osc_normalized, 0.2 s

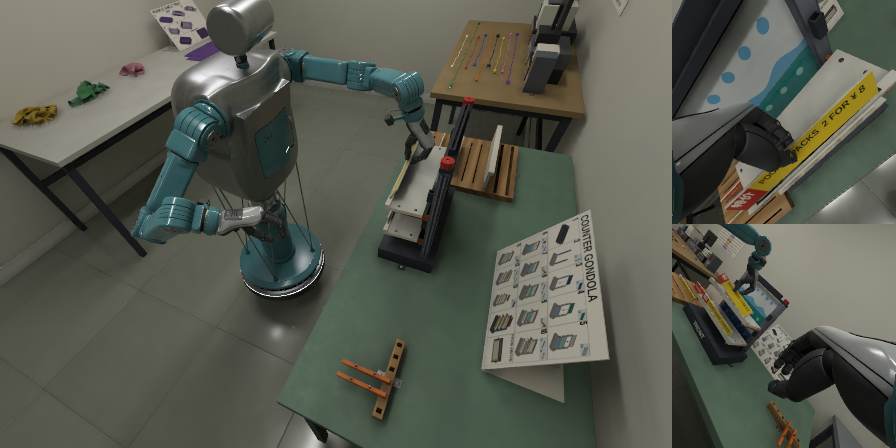R 394 -397 1022, 43 25 -87, 75 43 50, 19, tips 15 30 125, 24 64 126, 6 64 125. L 621 53 1007, -31 10 -94, -95 3 32, 1, tips 15 -38 125, 23 -54 125, 7 -53 126. Base. Camera 767 -771 1600, -31 60 -74, 91 41 -5

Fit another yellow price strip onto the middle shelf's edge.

[0.000, 0.000, 0.000, 0.000, 0.000, 0.000, 0.60, 0.000, 0.000, 0.000, 0.000, 0.000, 0.000, 0.000, 0.000, 0.000, 0.008, 0.003, -0.006, 0.002, -0.047, -0.007, 1.00, 0.000, 0.000, 0.000, 0.000, 0.000, 0.000, 0.000, 0.000, 0.000, 0.000, 0.000, 0.000]
